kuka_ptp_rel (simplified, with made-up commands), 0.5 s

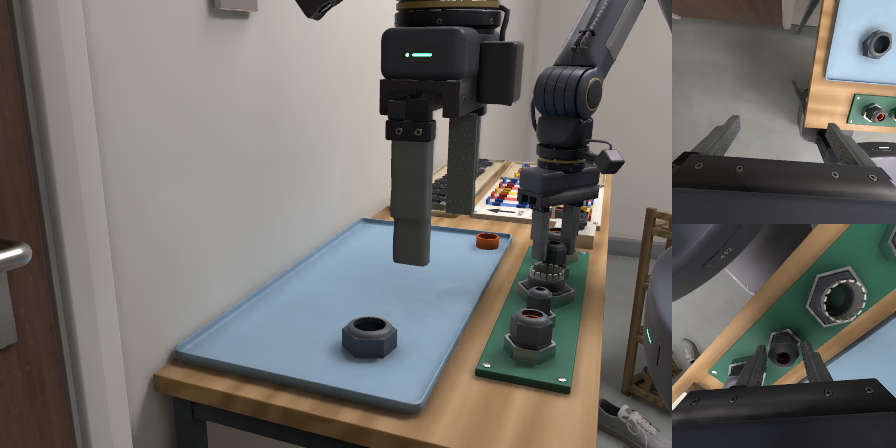R joints -4 27 24 132 -45 43 -76, 303 -106 873, 0 -1 -100, 62 78 -1, 44. L joints -12 -1 -34 99 -20 75 -18, 341 413 1050, 0 0 -100, 0 -100 0, 110. Torso joints 490. Base. Camera 240 806 1164, 39 -88 -28, -91 -41 -1

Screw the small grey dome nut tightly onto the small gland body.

R: PTP_REL {A1 4.14, A2 0.66, A3 4.63, A4 0.25, A5 -2.14, A6 1.25, A7 -22.45}
R: GRIP(25.2)
L: PTP_REL {A1 -0.01, A2 -0.06, A3 0.01, A4 0.03, A5 -0.03, A6 0.01, A7 0.01}
